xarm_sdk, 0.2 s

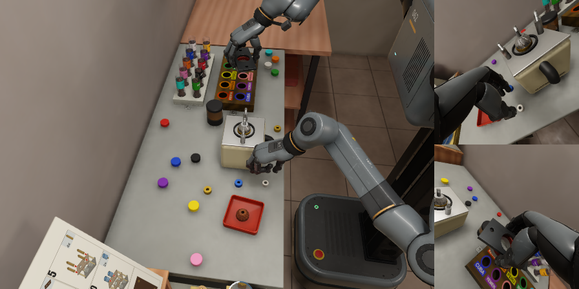R 540 -171 1016, 1 0 -100, 94 33 1, 52, tips 17 9 123, 26 78 125, 6 77 125, -14 43 57. L 434 154 885, -1 0 -100, -100 -5 1, 35, tips 17 -19 124, 26 -71 125, 6 -72 125, -13 -40 67. Base. Camera 472 717 1642, 12 -64 -76, -99 -16 -2
right.set_servo_cartesian([540.3, -171.3, 1015.6, 179.5, 0.1, 109.5])
right.set_gripper_position(459)
right.move_thumb(16.8, 9.1, 123.5)
right.move_index(26.4, 77.7, 124.6)
right.move_middle(5.6, 77.2, 124.8)
right.move_ring(-13.5, 42.6, 56.8)
left.set_servo_cartesian([433.5, 153.8, 884.5, 179.5, -0.1, -87.4])
left.set_gripper_position(312)
left.move_thumb(16.8, -19.4, 124.0)
left.move_index(25.7, -70.8, 124.8)
left.move_middle(5.6, -71.5, 124.6)
left.move_ring(-13.1, -40.1, 66.7)
base.move(0.0, 0.0, 0.0)

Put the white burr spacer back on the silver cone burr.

right.set_servo_cartesian([539.7, -170.9, 1016.7, 179.5, 0.1, 109.5])
right.set_gripper_position(331)
right.move_thumb(16.8, 30.1, 121.5)
right.move_index(26.4, 67.7, 123.6)
right.move_middle(5.6, 67.2, 122.4)
right.move_ring(-13.5, 42.7, 56.8)
left.set_servo_cartesian([426.6, 162.0, 851.4, 179.6, -0.2, -87.4])
left.set_gripper_position(256)
left.move_thumb(16.8, -25.4, 123.0)
left.move_index(25.7, -64.8, 123.8)
left.move_middle(5.6, -66.5, 123.6)
left.move_ring(-13.1, -40.1, 64.7)
base.move(-0.1, 0.0, 0.0)
